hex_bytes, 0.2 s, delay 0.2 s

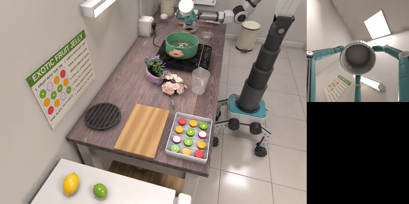R 193 481 1300, -21 -67 -71, -74 -37 57, 82, tips 0 -46 199, 41 25 199, -41 25 200. Base. Camera 808, 0 69 72, 100 0 0

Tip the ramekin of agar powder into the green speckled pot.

6E57567D49435D68059CD800800800800800800800800800800800800
